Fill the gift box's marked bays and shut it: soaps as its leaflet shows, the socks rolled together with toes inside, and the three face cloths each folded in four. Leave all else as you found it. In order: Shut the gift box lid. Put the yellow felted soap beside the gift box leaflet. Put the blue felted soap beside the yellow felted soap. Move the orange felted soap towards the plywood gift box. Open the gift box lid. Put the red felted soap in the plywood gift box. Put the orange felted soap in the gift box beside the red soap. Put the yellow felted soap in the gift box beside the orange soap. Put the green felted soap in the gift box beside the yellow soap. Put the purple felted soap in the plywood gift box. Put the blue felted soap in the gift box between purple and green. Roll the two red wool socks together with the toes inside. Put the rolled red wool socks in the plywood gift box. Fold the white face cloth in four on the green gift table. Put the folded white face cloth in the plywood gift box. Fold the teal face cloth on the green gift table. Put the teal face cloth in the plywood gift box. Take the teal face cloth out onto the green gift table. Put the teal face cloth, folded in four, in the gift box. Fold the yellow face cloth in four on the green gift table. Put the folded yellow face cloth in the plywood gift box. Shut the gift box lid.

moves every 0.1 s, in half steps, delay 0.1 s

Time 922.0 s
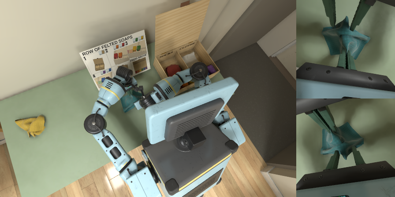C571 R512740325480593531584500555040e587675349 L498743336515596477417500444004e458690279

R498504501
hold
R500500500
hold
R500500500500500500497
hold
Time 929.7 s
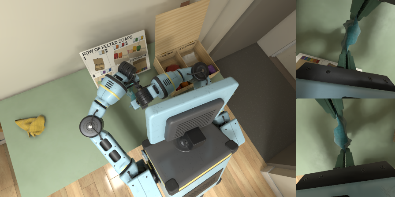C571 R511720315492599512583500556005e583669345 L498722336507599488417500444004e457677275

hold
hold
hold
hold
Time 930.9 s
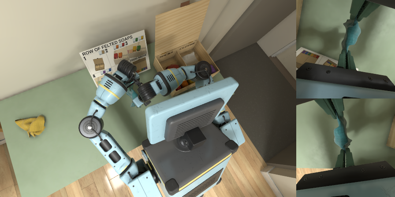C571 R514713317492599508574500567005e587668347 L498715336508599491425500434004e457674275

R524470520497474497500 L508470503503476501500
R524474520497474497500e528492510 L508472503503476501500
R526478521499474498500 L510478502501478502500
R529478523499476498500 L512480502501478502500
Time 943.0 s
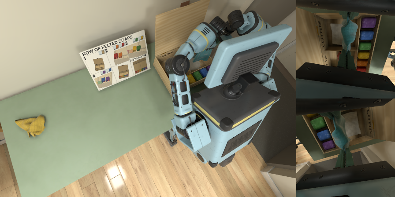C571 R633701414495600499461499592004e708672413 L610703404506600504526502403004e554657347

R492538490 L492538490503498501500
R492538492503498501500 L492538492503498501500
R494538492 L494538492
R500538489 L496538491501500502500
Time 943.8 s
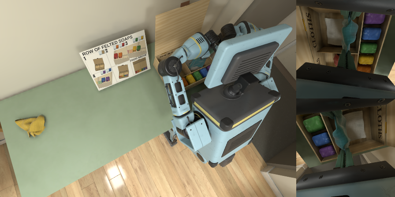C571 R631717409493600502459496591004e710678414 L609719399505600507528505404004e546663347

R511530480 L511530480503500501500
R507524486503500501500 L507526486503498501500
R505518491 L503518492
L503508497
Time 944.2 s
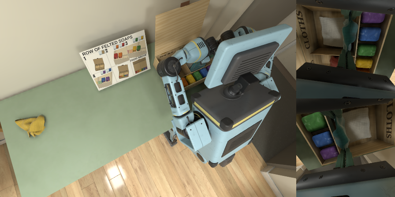C571 R634723405493600504459493591004e713681414 L611725395504600509528507404004e545664347

hold
R500500500 L500500500
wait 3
R500506500503500501500 L500506500503500501500
R500514500 L500514500
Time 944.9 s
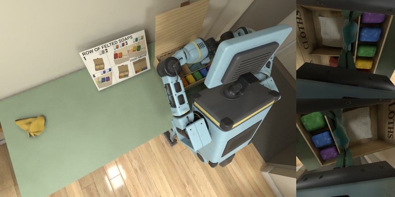C571 R634724405493600504459493591004e713681414 L611726394504600509528507404004e545664347

R498518505503500503500 L498518505503500503500
R494520511505500502500 L494520511505500502500
R491518515505500502500 L491518515505500502500
R488514518505500502500 L487514521505500502500
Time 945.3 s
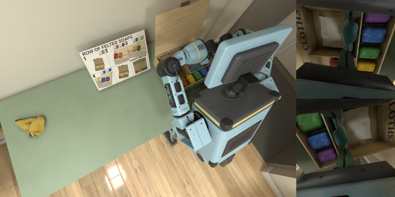C571 R633728406491599507460490591004e713683414 L611730395502599512528510405004e545665348

R490512522505500502500 L488510523505500502500
R490512522505500502500 L488512523505500502500
R490514522505500502500e498498501 L489514520505500502500
R489514520505498502500e496502502 L489514520505500502500
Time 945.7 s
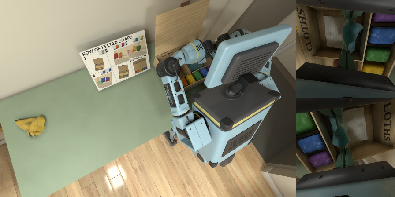C571 R631731410490599510460486591004e712685415 L608732400501599515528515405004e545667348

R489514520505498502500e494506502 L489514520505500502500
R489516520505500502500 L488514518505500502500
R491512515 L491510515503500503500
R495508509503500501500 L496508510503500501500
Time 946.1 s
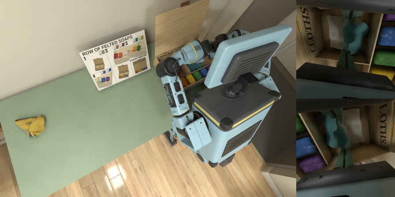C571 R628734415488598514459482590004e711686415 L606736404499598519527519406004e545668349

R500504504 L498504505503500501500
R501502502
hold
hold
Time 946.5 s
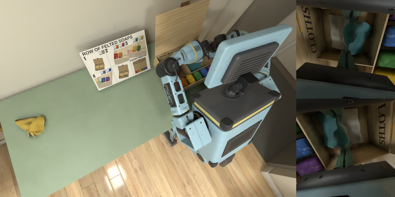C571 R628735416488598515460481589004e711686415 L605737406499598521527520406004e545669349

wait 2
R498504505 L496504506
R494510511501500502500 L494510511
R490514517 L492514516
R489516520 L489516520
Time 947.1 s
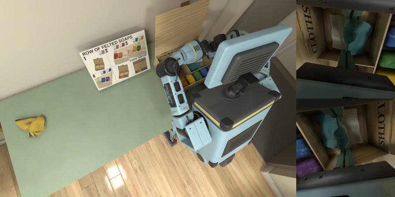C571 R627736417487598515460481589004e711687415 L605738407499598521527520406004e545670349

R489518520503500501500 L488518523503500501500
R489520520 L489518520
R489520520 L489518520
R490518522 L487520521
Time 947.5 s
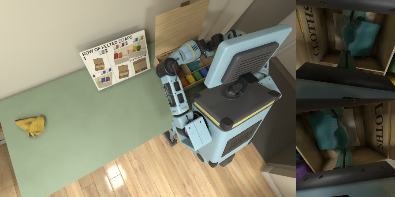C571 R625740422487598516460480589004e709689416 L602742412498598521527521406004e546673351

R490518522 L487520521
R489520520499500498500 L489520520497500499500
R490522517 L490520517
R491522515497500499500 L491520515497500499500
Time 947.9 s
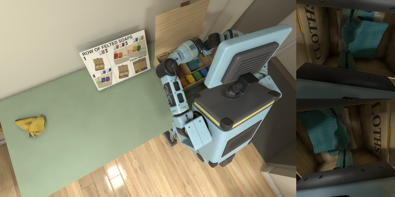C571 R622744427487598516460480589004e706691417 L600746416498598521527520406004e546677352

R494518511497500499500 L494518511
R499514507497500499500 L497512508
R499506503 L499506503
L500502500
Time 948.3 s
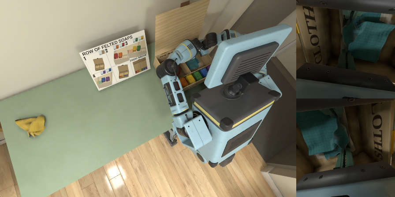C571 R621748429488598514460483590004e704693417 L598750419499598519527519406004e547680353

R500500500
hold
R500500500500500500528 L500500500497500499528
hold
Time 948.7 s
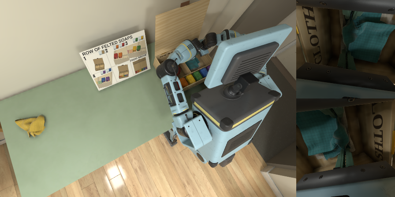C571 R621749429488598514460483590004e704694417 L598750419499598519527519405004e547680353

R500500500
Re500492500
hold
hold
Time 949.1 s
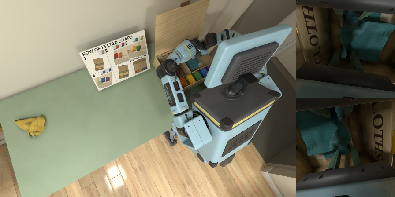C571 R621749429488598513460483590032e704693417 L598750419499598518527518405032e547680353

hold
R499500503503500501500 L497500503505500502500
R496500506508500503500 L496500506508500503500
R494498511510500504500 L495498509510500504500
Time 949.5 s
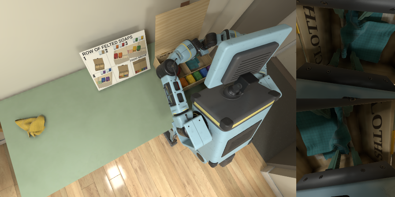C571 R620748430487598515460481590032e704693417 L598750419498598521527520406032e547680353

R494498511513500505500 L494496511513500505500
R494498511514500507500 L493496514514500507500
R492496512512500508500 L493496514511500506500
R494496511509500505500 L496498510510500504500
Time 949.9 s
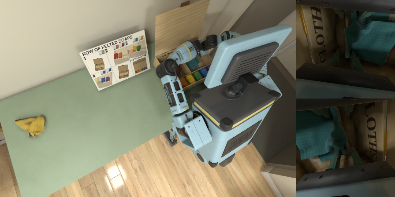C571 R619748432484596524461472587032e705693417 L597750422495596529526529408032e547678353

R497496508507500501500 L496496506508500503500
R499486503 L498486501
R500472500498500501500 L500472500497500499500e503482497
R501458497495500498500 L501458497495500498500e506478498
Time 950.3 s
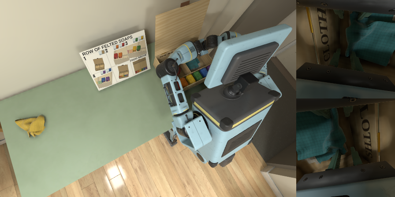C571 R618745433482594528461466586032e706692417 L596747423493594534525534409032e547677352

R503450497494500496500 L502450495492500497500e502478495
R504448494491500495500 L505450491491500495500
R505448491490500496500 L507448491490500496500
R505450487487500495500 L507450486487500495500
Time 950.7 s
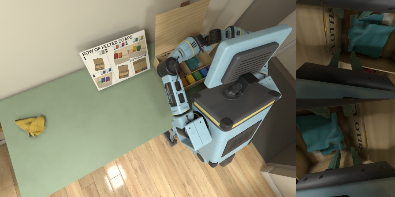C571 R619736433484596524461471587032e705688417 L597738422495596529526529408032e547672351

R508450484489500494500 L510450483489500494500
R509450481490500496500e494470496 L511452480490500496500
R511452480490500496500 L510454478490500496500
R510464483491500495500 L510464483491500495500
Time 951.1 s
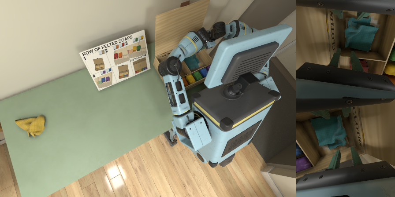C571 R621725429487598515460481589032e704682416 L599727419499598520527520406032e548668350

R508478488494500496500 L508476488494500496500
R502488495 L504488494
L501496497498500501500
hold
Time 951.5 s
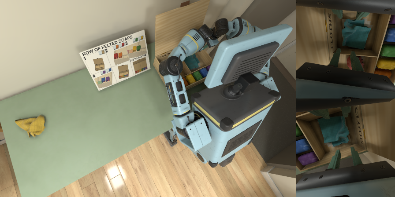C571 R622719426490599511459486590032e704679416 L600721416501599516527515405032e548665349

hold
R502498499497508499495 L490494491494506502500
R504496498497514497500 L479486481488512503500
R503494497498520494500 L471476473484516504500
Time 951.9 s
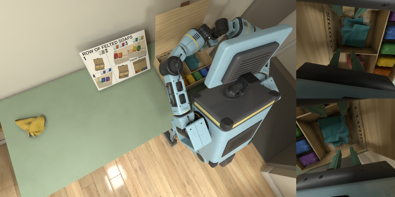C571 R623719426490599510461487591027e704679416 L599720415500599514525513404032e548665349

R502494495498524494500 L466472466483522505500
R504496494497526497500 L463472464480524504500
R504500494497528499500 L462476462478524505500
R504504494499528498500 L462478462481524506500
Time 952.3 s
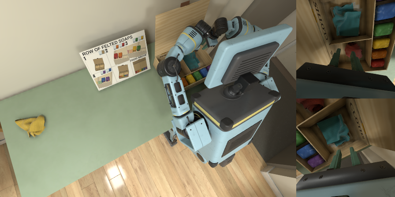C571 R623718425495599509477490597027e702678416 L592714408498600501510501400032e545664347

R503504492499526498500 L463480464486526504500
R504504490500526500500e501490497 L462482466492528501500
R503506488500526500500 L462482466495530498500
R503508488500526500500 L464482465497530497500
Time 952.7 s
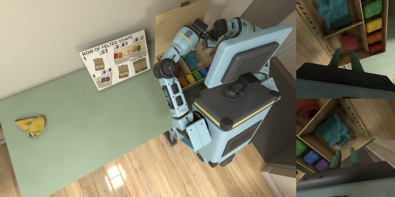C571 R624719423497600509501491600027e702677416 L582709399494599491486490401032e540662344

R502510488500528500500 L462484466499530498500
R503510488500528500500 L461484464499532498500
R503510486497526499500 L461484464497532497500
R503510486497526499500 L462486466497530497500
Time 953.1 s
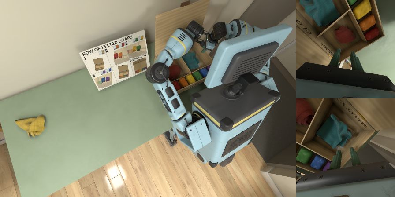C571 R625721420499600510519491598027e702677416 L575706393494599492466490407032e530661337

R502512488500526500500 L464488465497530497500
R502512488500526500500 L463490464498532496500
R502512488500526500500 L461490464498532496500
R502512488499526498500 L459490465497530499500e469498463
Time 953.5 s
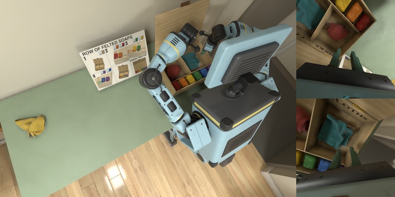C571 R625723417501600509541492591027e701678416 L565703384495600492441490420032e522662330

R502512488499526498500e496494500 L462492466497530499500e475488461
R502514488501528497500 L462492466497530499500e476486458
R502514490501528497500 L462490466496530500500e477492462
R501516491501526497500 L459492465496532500500
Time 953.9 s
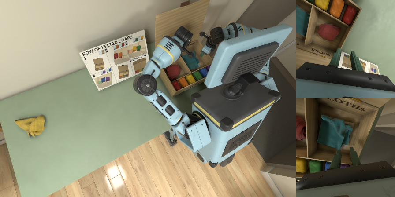C571 R625726415504600508559491580027e700677416 L556701377494599491424490436032e515661321

R501518491501526497500 L459494465496532500500
R502520488501526497500 L459494465496530500500
R502522488501526497500 L460494467496530500500
R500522489501526497500 L460494467496532502500e484496461
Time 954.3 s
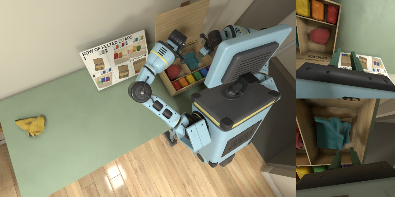C571 R626731413508599508574489566027e698678417 L547699369492599490411488456032e509662314

R500522489499526498500 L460494467494532502500e486488456
R502522488500526500500 L460494467496530500500e485496459
R502524490502528499500 L459496465496530500500
R501526491501528497500 L459498465496530500500
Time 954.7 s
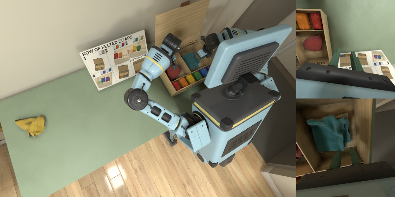C571 R626736410510599506586488550027e697680417 L538698362489599489403487479032e505662305

R498526490501524497500 L461498469496530500500
R499520492501520497500 L468498476496524502500
R500514496499514498500 L480498483498516501500
R499508498500506500500 L490500491498508501500
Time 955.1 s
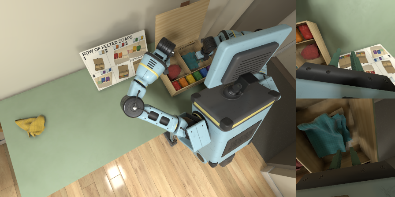C571 R625741408513599505593486534027e695682418 L530698356487599489401487500032e501665297

R500502500 L497500497
R500500500500500500500 L500500500500500500500
hold
hold
R500506500
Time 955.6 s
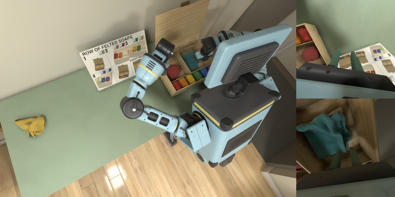C571 R625741408513599504594486532027e694682418 L529698355486598489401487502032e501666296

R500516500499498503500
R500524500e504504500
R501528502499498503500
R500530500499496503500
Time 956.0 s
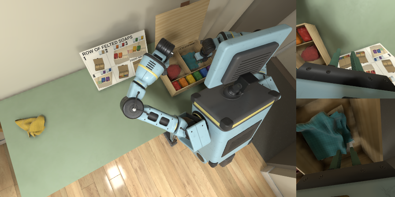C571 R625745408512599504593488533027e695683418 L529698355486598489401487502032e501666296

R500530500499496503500
R500524500
R500516500501498502500
R500508500
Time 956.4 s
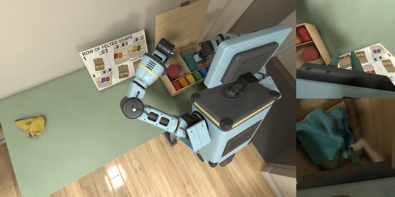C571 R625751409510599504593489535027e695687418 L529698355486598489401487502032e501666296

hold
hold
R500500500500500500497
hold
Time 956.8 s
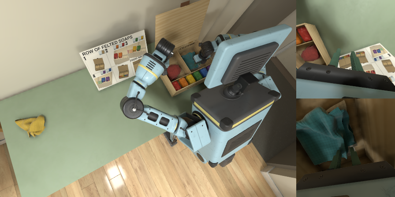C571 R625752408510599504593490536025e696687418 L529698355486598489401487502032e501666296

R500500500500500500497
hold
R500500500500500500497
hold
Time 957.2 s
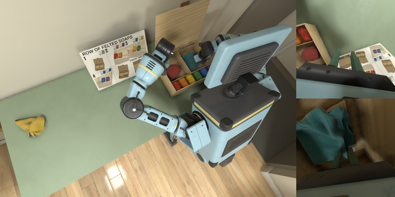C571 R625752408510599504593490536021e696687418 L529698355486598489401487502032e501666296

R500500500500500500497
hold
R500500500500500500497
hold
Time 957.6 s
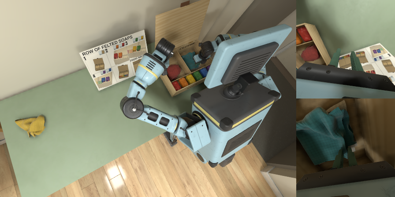C571 R625752408510599504593490536012e696687418 L529698355486598489401487502032e501666296

R500500500500500500497
hold
R500500500500500500497
hold
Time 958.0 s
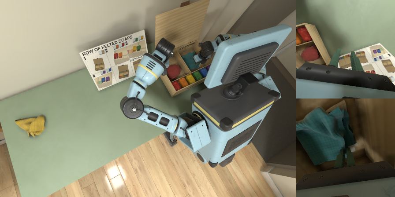C571 R625752408510599504593490536008e696687418 L529698355486598489401487502032e501666296

hold
hold
R501496502499500498497
R501490502501498497500
R500486506501496497500
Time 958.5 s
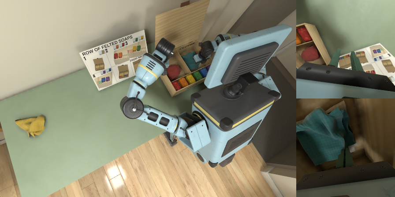C571 R625751409510599504593489536002e695687418 L529698355486598489401487502032e501666296

R501486508502494495506
R505488513501490493500
R506492515502488495500
R507496517502488495500
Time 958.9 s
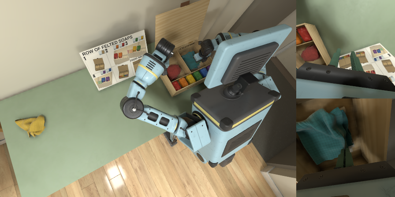C571 R626748410514599506590485541002e694685418 L529698355486598489401487502032e501666296

R508498518502488495500
R506500519502490495500
R505500517502490495500
R507500517502488495500
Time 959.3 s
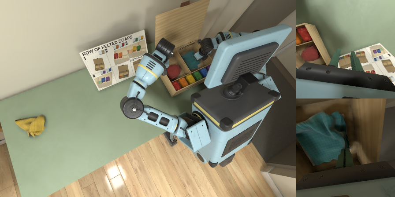C571 R628748415517598509585481548002e695685418 L529698355486598489401487502032e501666296

R507502517503490497500
R505502513502492499500
R504502509501494497500
hold
